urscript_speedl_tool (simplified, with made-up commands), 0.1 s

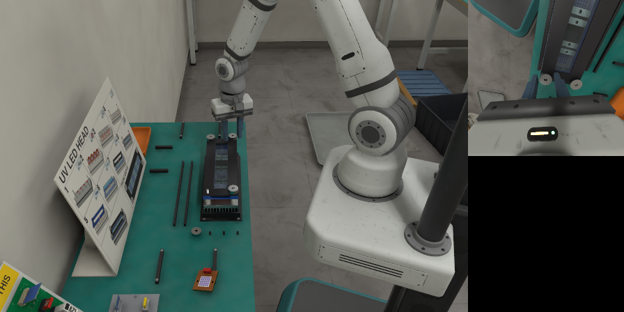R -10 699 1006, 0 100 0, -95 0 -31, 32. Base. Camera 1600, 0 61 79, 100 1 0

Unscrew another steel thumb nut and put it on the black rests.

speedl(in_tool([0.000, 0.000, 0.000, 0.00, 0.01, 2.28]), a=5)
rq_move(180)
set_base([0.000, 0.000, 0.00])
